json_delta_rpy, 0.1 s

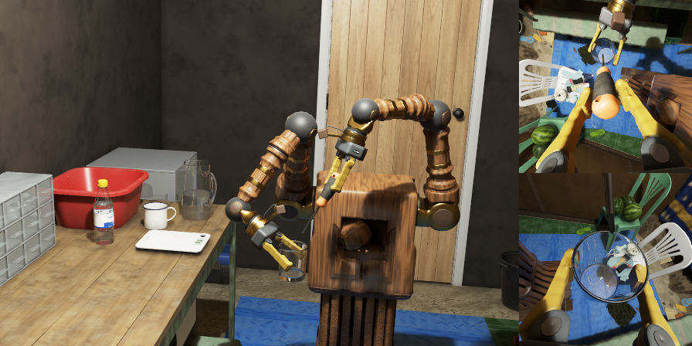R 397 -191 878, 28 80 -53, 94 -33 0, 83. L 355 -96 1084, 15 -34 -93, -92 -39 -1, 33. Camera 2018 -68 1522, -96 -13 -24, -14 99 3

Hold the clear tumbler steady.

{"right": {"grip": 0.73}, "left": {"position": {"x": 2.0, "y": -4.6, "z": -13.2}, "rotation": {"roll": -0.7, "pitch": -0.1, "yaw": 0.0}, "grip": 0.00}}
